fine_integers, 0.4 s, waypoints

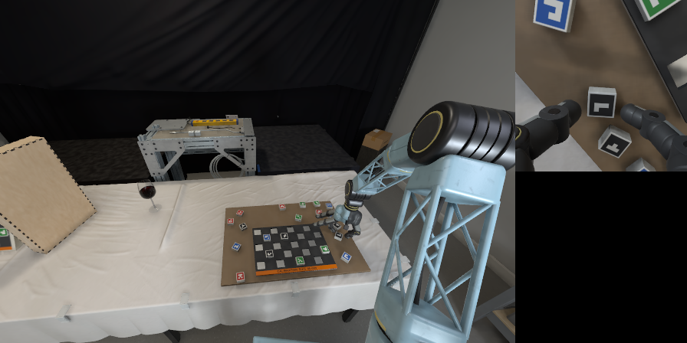R 641 -159 800, 0 0 -100, 44 90 0, 42, tips 0 -34 176, 30 123 158, 0 31 178, -30 125 157. Base. Head 5 35. Camera 28 210 1584, 81 6 -58, 8 -100 0
64102,-15888,79973,-7006,-30604,-8,4168,0,-3361,17607,3034,12312,15845,0,3138,17820,-3034,12471,15701,0,0,0,789,6159

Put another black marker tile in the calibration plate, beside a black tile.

64132,-15911,77820,-7261,-30567,-6,3141,0,-2860,17607,3034,12574,15591,0,2638,17820,-3034,12390,15695,1,0,-1,788,6162
